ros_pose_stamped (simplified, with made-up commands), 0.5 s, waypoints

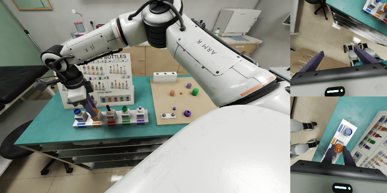R 505 -6 96, 0 0 -100, 98 -21 0, 34. L 330 310 250, 0 0 -100, 0 -100 0, 128. Base. Head -36 46. Camera 135 -47 481, 56 -41 -72, -59 -81 0
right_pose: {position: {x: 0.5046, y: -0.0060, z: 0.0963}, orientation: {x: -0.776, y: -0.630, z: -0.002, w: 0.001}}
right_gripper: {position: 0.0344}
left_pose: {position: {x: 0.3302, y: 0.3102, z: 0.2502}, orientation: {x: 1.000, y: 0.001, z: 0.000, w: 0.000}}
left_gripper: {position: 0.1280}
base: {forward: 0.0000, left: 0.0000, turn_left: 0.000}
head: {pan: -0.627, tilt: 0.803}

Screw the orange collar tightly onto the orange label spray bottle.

right_pose: {position: {x: 0.5047, y: -0.0060, z: 0.0964}, orientation: {x: -0.770, y: -0.637, z: -0.002, w: 0.001}}
right_gripper: {position: 0.0464}
left_pose: {position: {x: 0.3301, y: 0.3099, z: 0.2502}, orientation: {x: 1.000, y: 0.001, z: 0.000, w: 0.000}}
base: {forward: -0.0002, left: 0.0000, turn_left: 0.000}
